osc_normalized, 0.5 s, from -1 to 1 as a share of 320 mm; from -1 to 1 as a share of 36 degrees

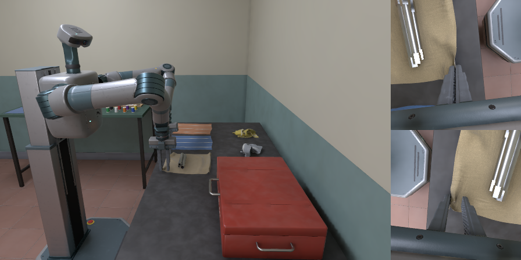R 476 -46 13, 1 3 -100, 100 0 1, 25. L 475 143 22, 9 -14 -99, -100 0 -9, 2. Base. Camera 685 -1274 625, -4 95 -31, 100 4 -1

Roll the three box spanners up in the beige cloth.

[0.018, 0.001, 0.000, -0.003, -0.003, -0.004, 0.81, 0.004, 0.000, 0.002, 0.031, 0.055, 0.002, 0.96, 0.000, 0.000, 0.000]
